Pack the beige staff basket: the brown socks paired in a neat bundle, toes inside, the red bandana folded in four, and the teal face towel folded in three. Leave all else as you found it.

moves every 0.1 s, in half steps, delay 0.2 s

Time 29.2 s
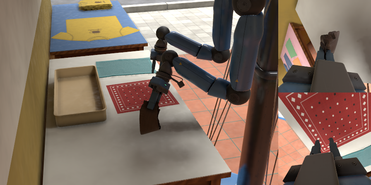C529 R520710680485599500401485500030e600671649 L506695554462578451548562562009e595671543

L411490453496526505500
L411490455496526505500
L411492455496526505500
L411492455496524505500
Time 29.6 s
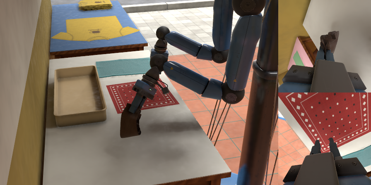C529 R520710680485599500401485500030e600671649 L487693543451576458556565551009e589671545

L411490455498524504500
L413490455498526504500
L413490454496526505500
L411490455496526505500
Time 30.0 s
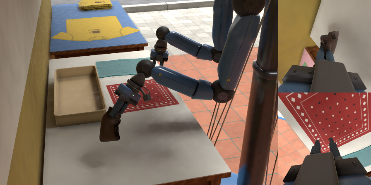C529 R520710680485599500401485500030e600671649 L467691533442574466563567539009e578669545

L413490455498526504500
L414490456498524504500
L420492459498522506500
L436494468498518504500
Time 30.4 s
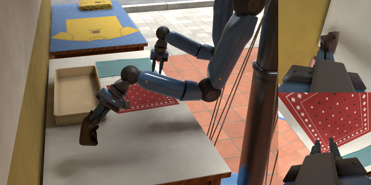C529 R520710680485599500401485500030e600671649 L448688522434572476567570525009e564666541

L457494479499514502500
L478496490
L494498499
L499498502
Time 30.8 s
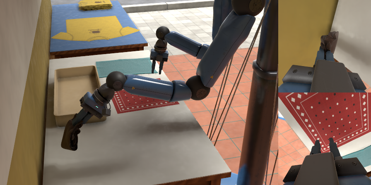C529 R520710680485599500401485500030e600671649 L434687514430570485568571516009e553660537

L499498502497502501500
hold
hold
hold
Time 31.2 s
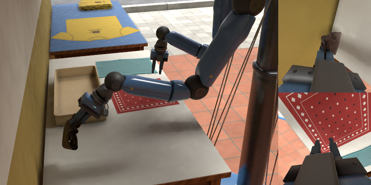C529 R520710680485599500401485500030e600671649 L433687514430569485568572515009e552660536

hold
hold
hold
hold
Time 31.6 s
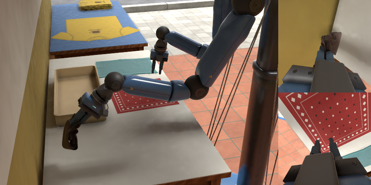C529 R520710680485599500401485500030e600671649 L433687514430569485568572514009e552660536

hold
hold
hold
B500497500
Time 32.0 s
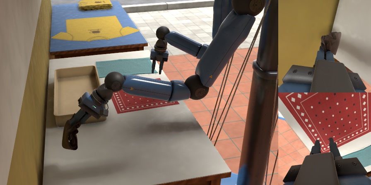C529 R520710680485599500401485500030e600671649 L433687514430569485568572514009e552660536

B502490500
B504481500
B505471500
R499504508 B506462500
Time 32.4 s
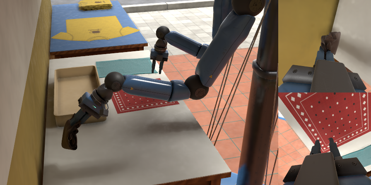C529 R520709681485599500401485500030e600671651 L433687515430569485568572514009e552660538

B508454500
B509448500
B510443500
B510439500
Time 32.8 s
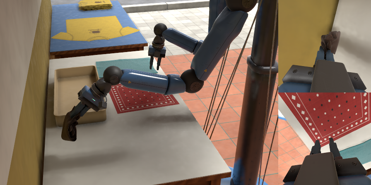C529 R517710697485599500401485500030e597671667 L430687532430569485568572514009e549660554

B511437500
B511436500
B511436500
B510437499
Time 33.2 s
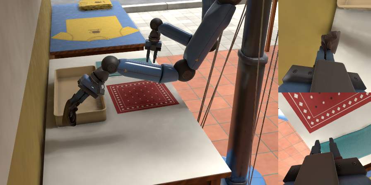C529 R512710724485599500401485500030e593671693 L425687559430569485568572514009e544660581

B510440499
B509445500
L502500496 B509450501
B507457500
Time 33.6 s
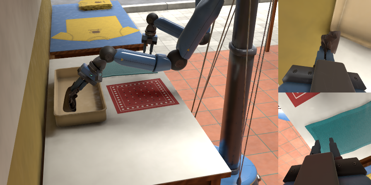C529 R508710753485599500401485500030e588671721 L421687588430569485568572514009e540660609

B506465500
B504474500
B503483500
B501493500
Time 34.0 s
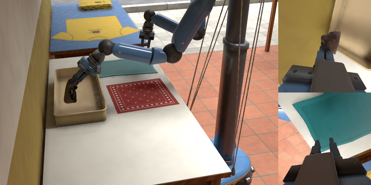C529 R504710772485599500401485500030e585671741 L417687607430569485568572514009e537660628

hold
hold
hold
hold
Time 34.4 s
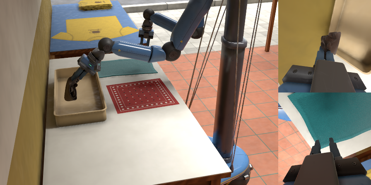C529 R504710777485599500401485500030e584671746 L417687611430569485568572514009e536660633

hold
hold
hold
hold
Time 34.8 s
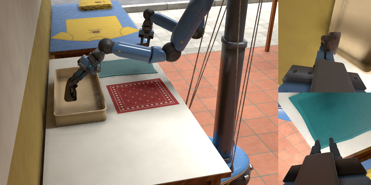C529 R504710776485599500401485500030e584671745 L417687611430569485568572514009e536660633

hold
hold
hold
hold
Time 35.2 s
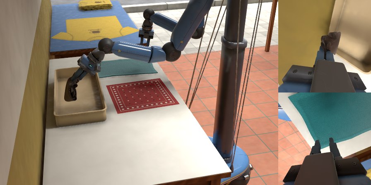C529 R504710776485599500401485500030e584671746 L417687611430569485568572514009e536660633

hold
L494516498
L487538494
L480556491
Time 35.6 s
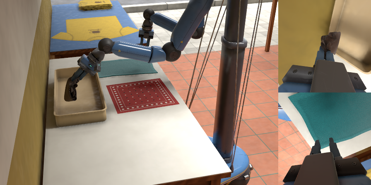C529 R504710776485599500401485500030e584671745 L417687611430569485568572514009e536660633

L476568490
L480576491501500498500
L488576493501500494500
L507578499503500488500
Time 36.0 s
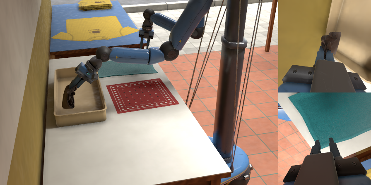C529 R504710776485599500401485500030e584671745 L413699609430570485568572514009e533658632

L524576504504502482500
L540572509504502476500
L550564511505500474500
L548552510505500474500
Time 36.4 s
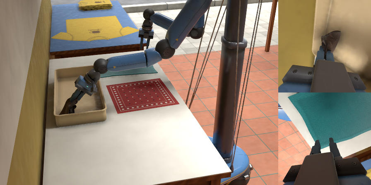C529 R504710776485599500401485500030e584671745 L414716609436576487574565516009e528655631

L542538509505500478500
L534528508504500482500
L528524506503500484500
L516512503
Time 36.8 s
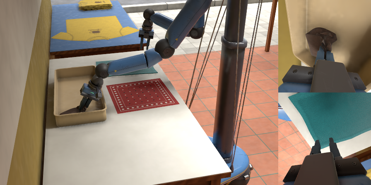C529 R504710776485599500401485500030e584671745 L423728611451586490585550518009e528655631

hold
hold
hold
hold
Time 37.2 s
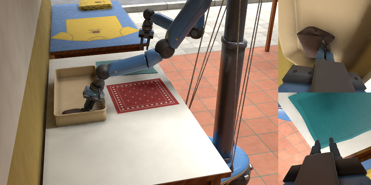C529 R504710776485599500401485500030e584671745 L427731612457590491588544519009e528655631

hold
R507504483500504500512 L500500500501500498531
R515510465499510497500
R524516445498514495500
R531522428498518495500 L504498502
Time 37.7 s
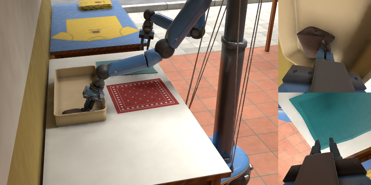C529 R505711774485599500401485503030e585671745 L427731612457590491588544519009e528655631

R537526416498522495500 L510482502
R539526410499524493500 L520464504
R540526408499524493500 L526438505
R539528406496524494500 L530418506
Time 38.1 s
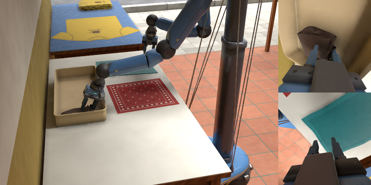C529 R512716757490599501402490518042e595669745 L429729612457590491588544519040e529656631

R539528406496524494500 L536408507
R538528407497524492500 L548412510
R536526411497524492500 L572440516
R533524418496522494500 L595470522
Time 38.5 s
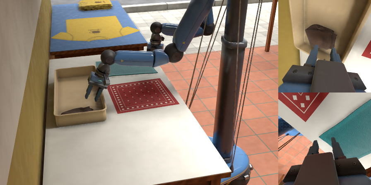C529 R520722737495600502407495535042e601668752 L436711614457590491588544519040e539662633

R525518437495516496500 L608488523
R519512456497510497500 L609496521501496498500
R510506478 L609510521505486493500
R503502493498502499500 L610520524508478491500
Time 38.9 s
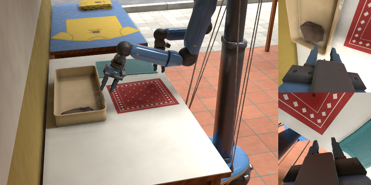C529 R527727721499600501413499549042e599668758 L457704618457590491588544519040e557668636

L608528523510474487500
L609532521509472484500
L609532521509470484500
L609530521510470487500
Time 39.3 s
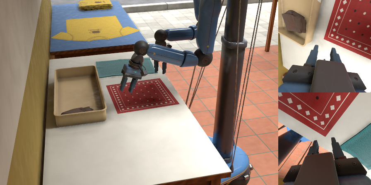C529 R528727719500600500413500550042e598668759 L481708623466593490586535536040e576671640

L608530523510472487500
L608530523511472485500
L608530523511470485500
L608530523510470487500
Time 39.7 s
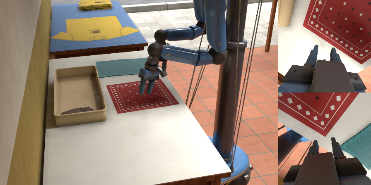C529 R528727719500600500413500550042e598668759 L506715628478597490579523557040e595669642

L608530523510470487500
L606528522511472485500
L602528522510474487500
L593526521507474488500
